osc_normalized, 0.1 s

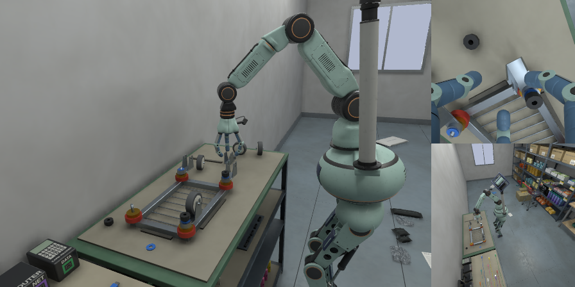R 437 214 156, 0 0 -100, -45 89 0, 57, tips 0 -37 147, 32 18 147, -32 19 147. Base. Camera 18 1272 607, 39 -86 -34, -92 -40 -4

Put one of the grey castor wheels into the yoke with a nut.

[0.024, -0.136, -0.014, -0.003, 0.002, -0.052, 0.18, 0.000, 0.000, 0.000, 0.000, 0.000, 0.000, 0.000, 0.000, 0.000, 0.000, 0.000, 0.000]
